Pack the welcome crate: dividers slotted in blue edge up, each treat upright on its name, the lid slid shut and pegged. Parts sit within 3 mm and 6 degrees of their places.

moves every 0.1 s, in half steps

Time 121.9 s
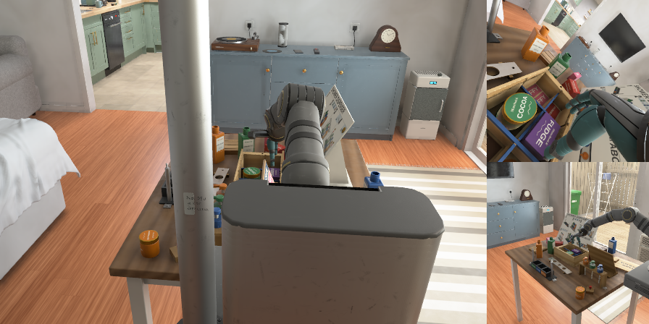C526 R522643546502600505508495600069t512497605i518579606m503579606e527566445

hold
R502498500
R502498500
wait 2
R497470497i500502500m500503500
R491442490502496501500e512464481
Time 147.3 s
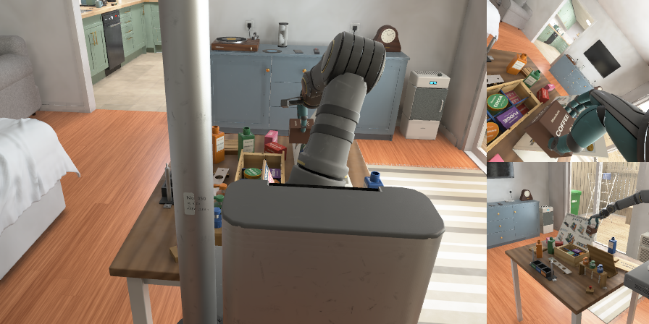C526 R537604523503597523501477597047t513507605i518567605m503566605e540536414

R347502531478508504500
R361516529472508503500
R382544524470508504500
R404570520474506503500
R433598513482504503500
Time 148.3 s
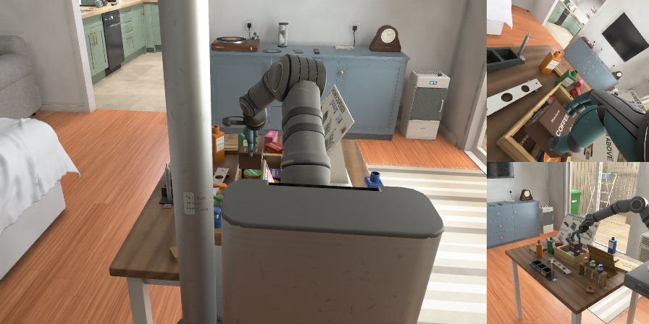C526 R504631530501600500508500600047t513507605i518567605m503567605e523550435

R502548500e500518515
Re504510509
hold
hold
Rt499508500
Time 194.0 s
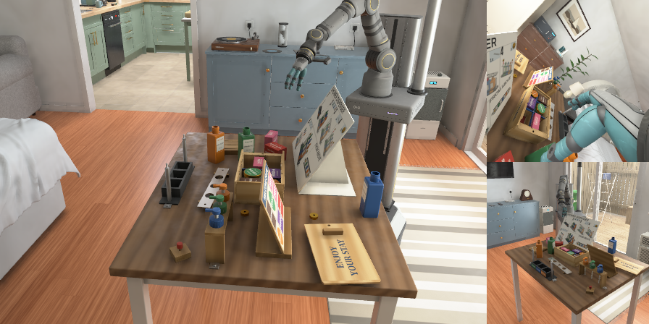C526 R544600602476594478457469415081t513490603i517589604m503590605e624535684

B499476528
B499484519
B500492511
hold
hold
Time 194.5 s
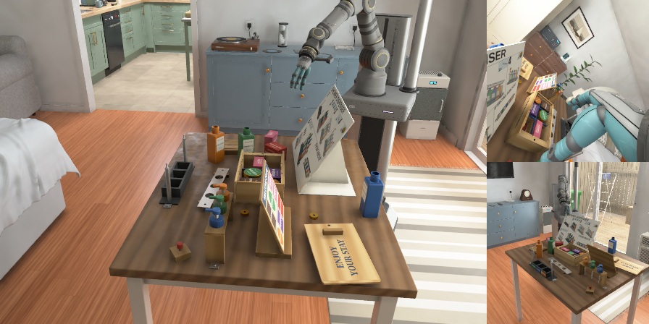C526 R547598599476594476463468413081t513490603i517589604m503590605e621534686

hold
hold
R504502505
hold
hold
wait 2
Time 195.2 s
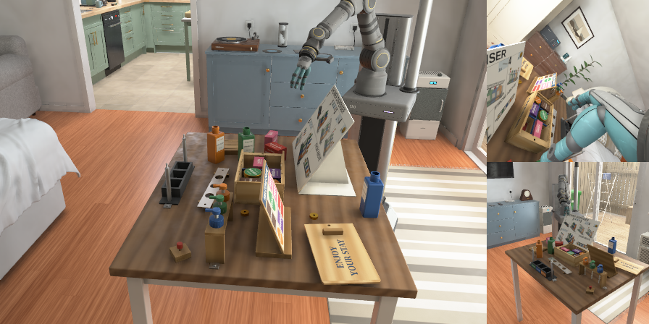C526 R547598599476594476462468413081t513490603i517589604m503590605e621534686

hold
R505502504
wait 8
R492502529500498503500
R477502555501496504500
R454502595504494505500
R440502619507494500500
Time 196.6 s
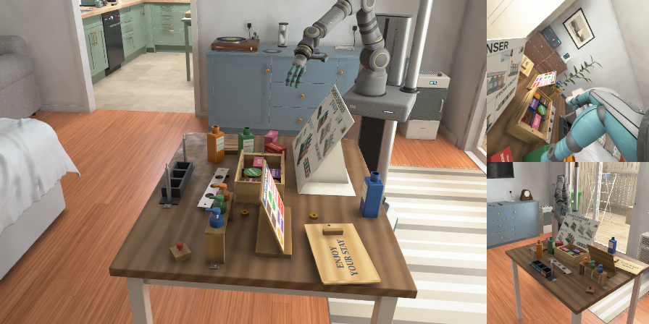C526 R542598608475594477465469412081t513490603i517589604m503590605e621534689

R432502628517492489500
R432506628527492477500
R439530612534492466500
R450560593536496465500
R467592566528498471500
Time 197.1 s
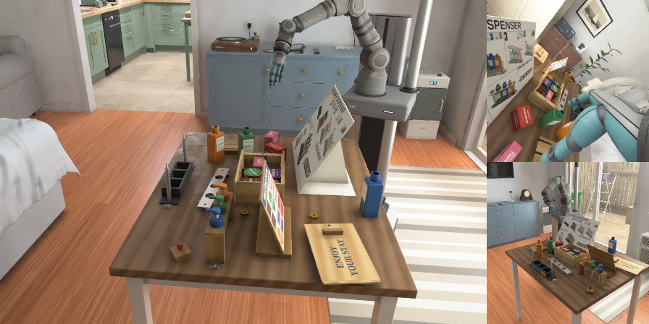C526 R529604632493600494466492406081t513490603i517589604m503590605e613537691

R482610542518498481500
R493614520
R500610510
R502602503
R504596502
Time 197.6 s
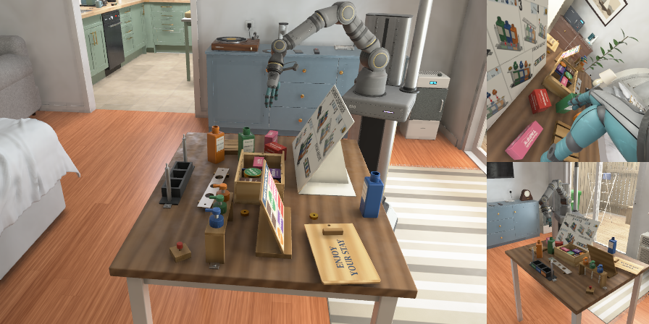C526 R527626636500600500467500406081t513490603i517589604m503590605e603545690

R506592501500500500500
R506590501
R506588501
R506588501
R504582502
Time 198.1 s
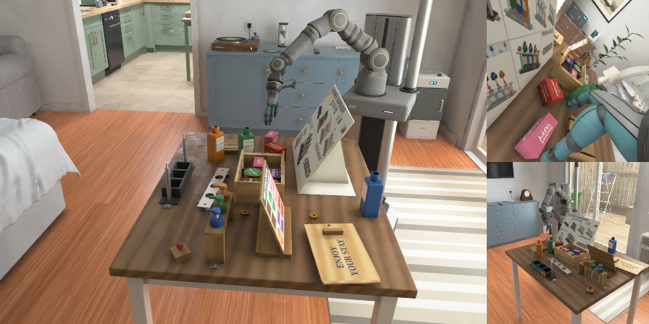C526 R527644635500600500467500406081t513490603i517589604m503590605e596552690

R504570502
R504546502
R505524504
hold
hold
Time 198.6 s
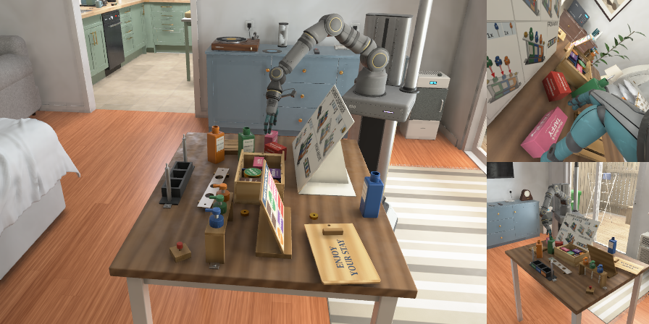C526 R527652636500600500467500406081t513490603i517589604m503590605e592557690

hold
hold
hold
hold
R506500501
R508498501
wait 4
R506514501500502500500
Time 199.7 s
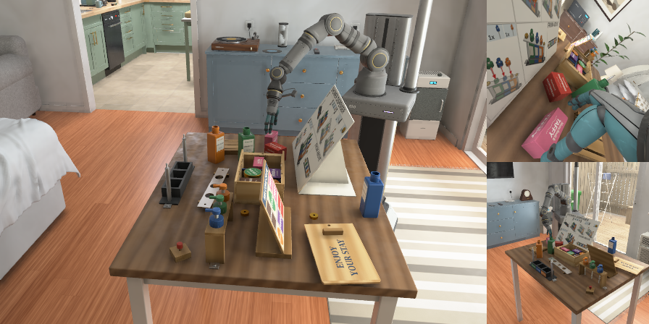C526 R528652635500600500467500406081t513490603i517589604m503590605e592557690

R506528501500504500500
R506540501
R504542502
R504530502
hold
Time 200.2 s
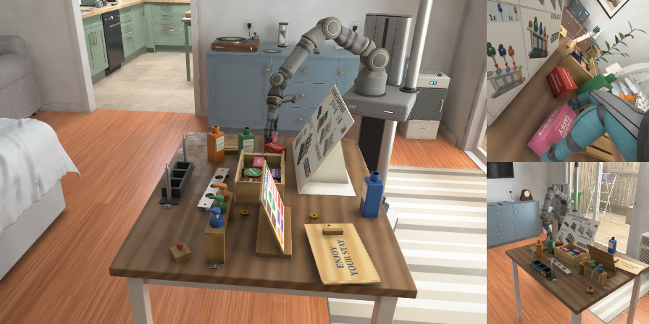C526 R528658635500600500465500406081t513490603i517589604m503590605e590561691

R504506502
hold
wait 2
Rt500509501i500494501m500495500
R504500502t500510501i500493501m500494500
Ri500493501m500494501
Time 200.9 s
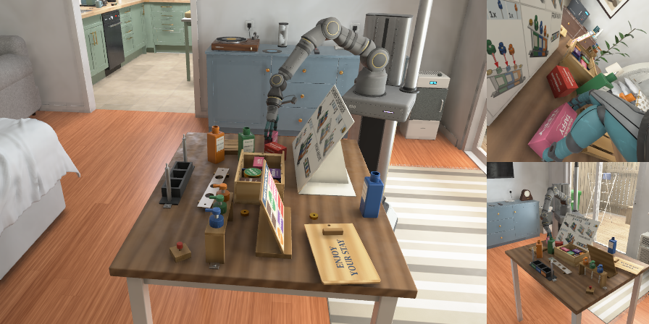C526 R528659635500600500465500406076t513496604i517584605m503586605e589561691

Rt500502500i501500500m500494500
Rm500494500
Rt500506501i500496501m500499500
Rt500512501i500493501m500498500
Rt500516501i499491501m501497500
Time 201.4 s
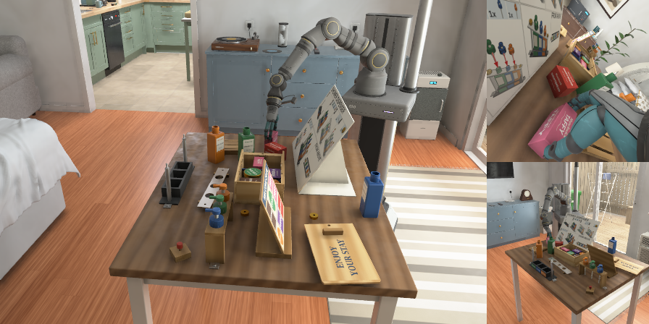C526 R528659635500600500465500406073t513498604i518583605m503584605e589561691

hold
Rt500514501m500496501
Rt500513501
hold
R504486502t500512500i500492501
R504460502t500511501i500493501
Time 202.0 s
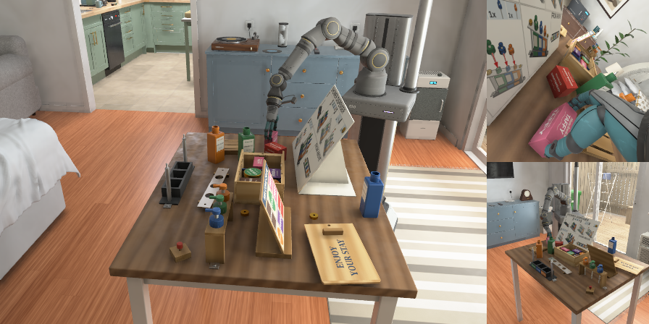C526 R528658635500600500465500406072t513499604i518583605m503584605e590561691

R504424502t500510501
R505394504i500494501m500497500
R505370504500502500500t500510501
R507358502
R506348501498502501500t500509501
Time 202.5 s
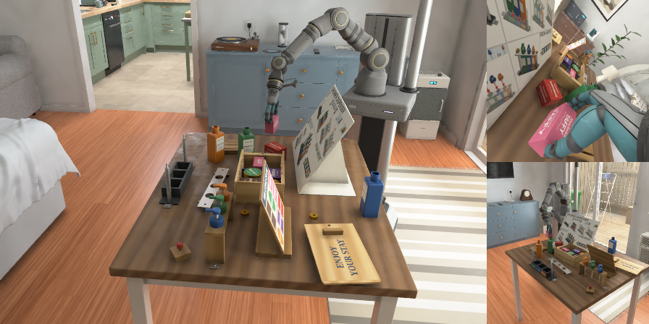C526 R527638636500600500464500407072t513498604i518583605m503584605e598550690

R508344494496500505500
R511354484488500514500
R519374465479502529500i500495501
R527412439469504539500
R536450409466508541500
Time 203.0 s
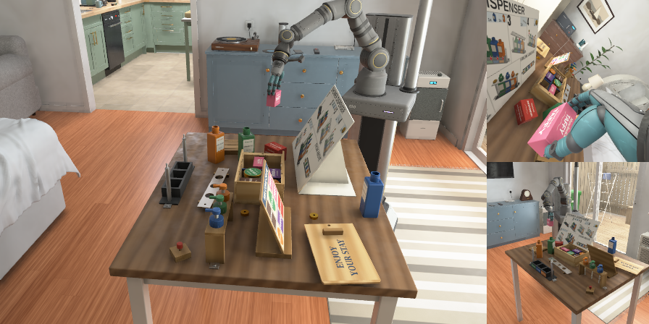C526 R529610630487599491464487408073t513498604i518583605m503584605e611538692

R539482400471508532500
R535498408481508517500
R527502434
R518502464
hold
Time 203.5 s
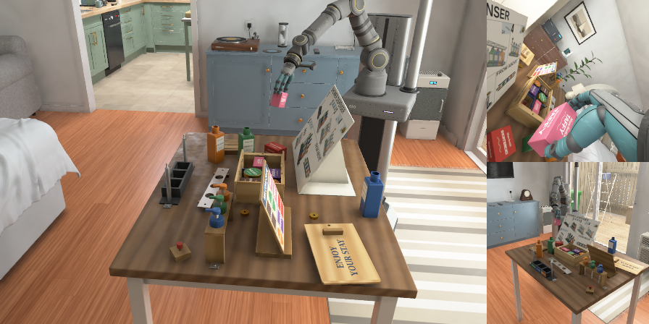C526 R533607613473594479463470412073t513498604i518583605m503584605e612538692

R506502498
hold
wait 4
R506502505
hold
hold
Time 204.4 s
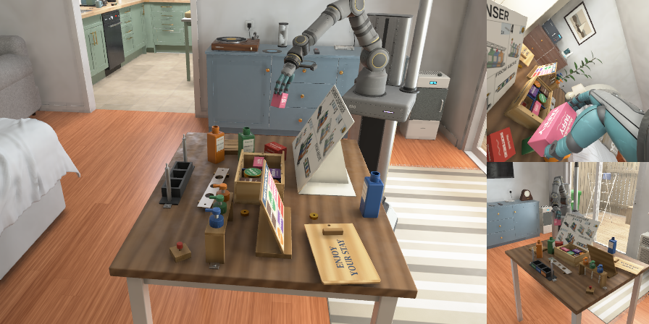C526 R534607612473594479463470412073t513498604i518583605m503584605e612538692

R505502504
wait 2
B499497504
B497487515
B495473530
B492458546
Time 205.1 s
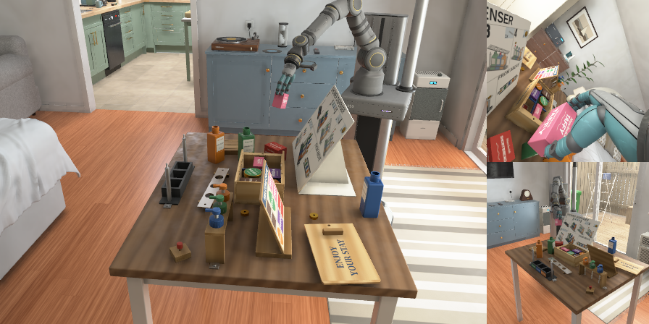C526 R534607610474594477468470410073t513498604i518583605m503584605e609538694

B490448558
B489440566
B490437570
B490437570
B491443565
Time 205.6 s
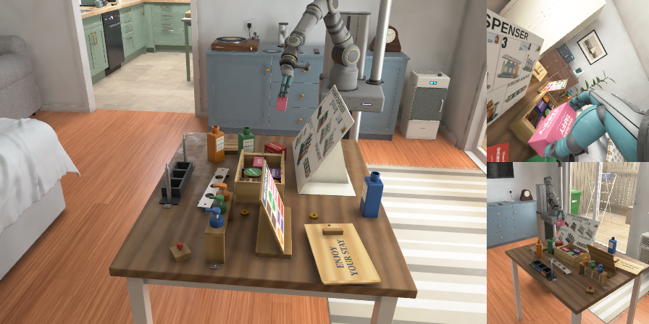C526 R535608603481594472490469405073t513498604i518583605m503584605e590538700

R510500494 B491452555
B493463542
R506500498 B495477526
B499489511
B502491501
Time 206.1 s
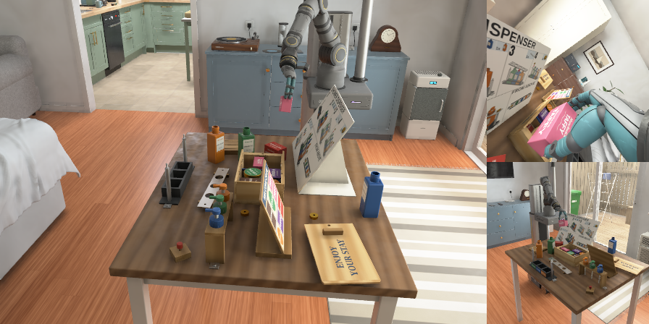C526 R537607600483594470501469405073t513498604i518583605m503584605e579538702

B507481498
B511466498
B515454499
B517445499
B519440499
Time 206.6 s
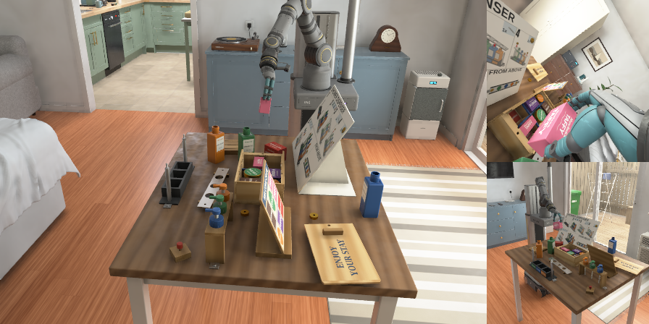C526 R515607595483594470500469405073t513498604i518583605m503584605e560538698

B520437498
B520438498
B519441499
B517448499
B513459499
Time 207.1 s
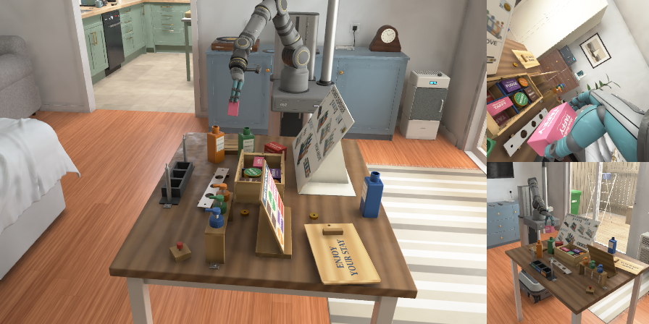C526 R488607588482594470500469405073t513498604i518583605m503584605e529538691

Ri500493502 B509470499
R483502505499502498500 B506481500
hold
hold
hold
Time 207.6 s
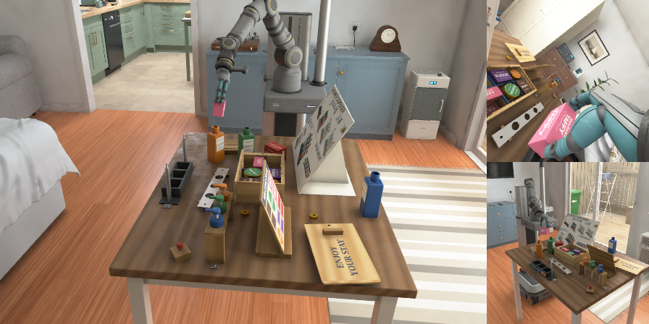C526 R478608587483594470499469405073t513498604i518583606m503584605e518539688

hold
hold
hold
hold
R522498482498500501500
R547500460498502499500
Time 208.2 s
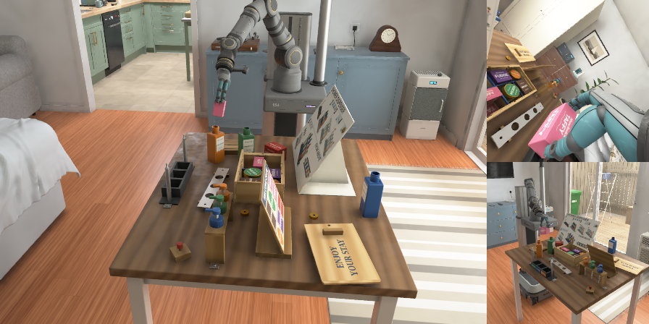C526 R479608586483594469499469405073t513498604i518583606m503584605e518539688

R583500430506504492500
R604502410517504485500e565512418
R603510406534504479500e579530394
R588526418545504475500
R563558442544506480500
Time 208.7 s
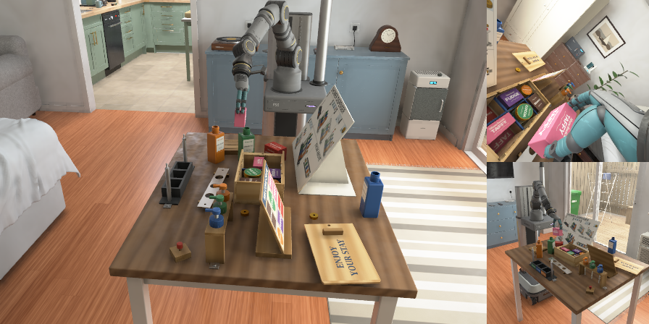C526 R497611570495599487494487401073t513498604i518583606m503584605e529543672

R543590461536506486500
R525610479521504492500
R512616491
R505602497503500497500
R500582500
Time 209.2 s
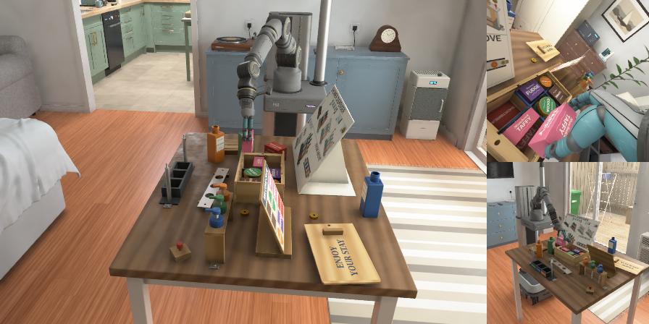C526 R502632567500600500492500400073t513498604i518583606m503584605e530555660

R500552500t501509501i499494501
hold
hold
hold
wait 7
R498496499
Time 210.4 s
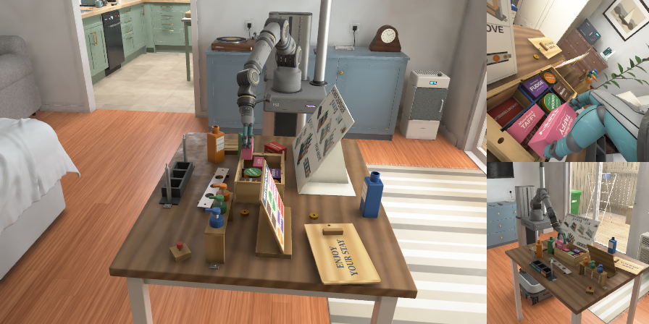C526 R502637567500600500492500400073t513498604i518583606m503583605e529558659

R497496497
hold
hold
hold
R503498497501500502500
R506500492
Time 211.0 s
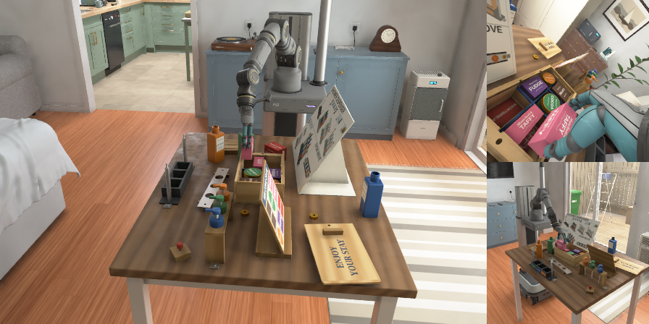C526 R502637566500600500492500400073t513498604i518583606m503583605e529558658

R506510492501500504500
R503518495
R500526500t499509501i500494501
R498526501
R497524503
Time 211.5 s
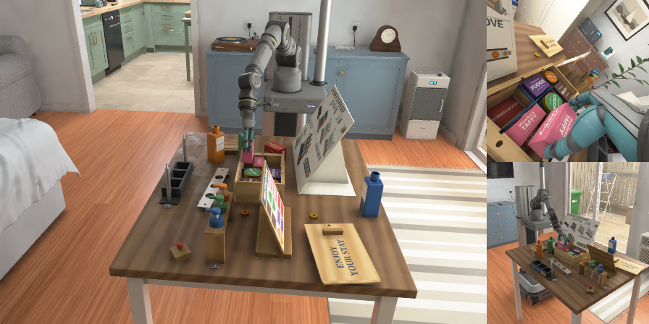C526 R503640565498600501492501400073t512498604i518583606m503583605e529560657

R497522505
R497522505
R499522504
R499520502
R500520500
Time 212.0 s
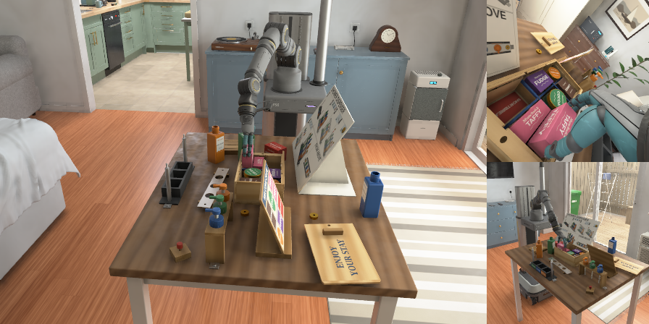C526 R502645566498600501492501400073t512498604i518583606m503583605e528562656

R500526500
R498534499
R498538499
R499534498
R500526500
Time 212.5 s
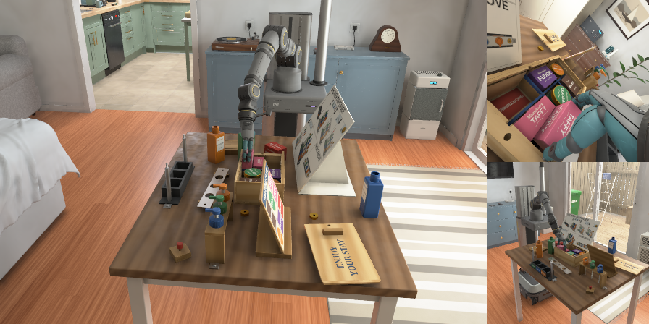C526 R502650566498600500492500400076t513495604i518583605m503583605e527565655

Rt500512501i500495501m500499500
R499510498
hold
hold
R499490498
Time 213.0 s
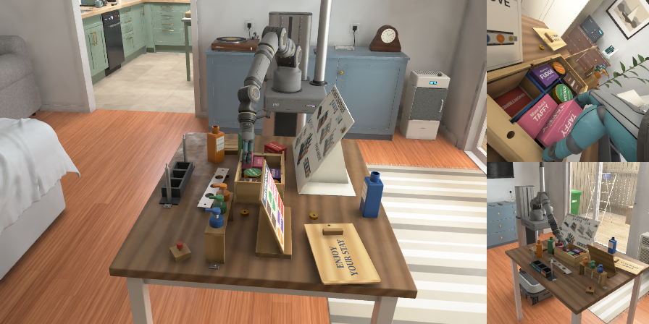C526 R502651566498600500492500400077t513495604i518584605m503585605e527565655

R499474498
R499460496
R499450498t499510501i500492501m500495500
R500446500
R500446500
